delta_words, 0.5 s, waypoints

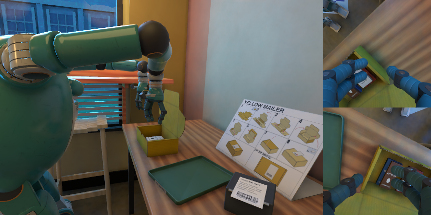R -24 221 809, 1 100 0, -72 0 70, 44, tips 0 -31 145, 12 30 147, -12 30 147. L -106 215 1072, 0 100 1, 44 -1 90, 30, tips 0 24 145, 12 -23 146, -12 -24 146. Base. Camera 401, 1 20 98, 100 -3 0

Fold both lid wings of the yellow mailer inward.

R right 50 up 22 near 12 ccw 21 close 17t500507500i500492500m500492500 L right 60 up 33 away 13 cw 19 tipright 3 close 9t500493499i500504499m500504499 B500500500
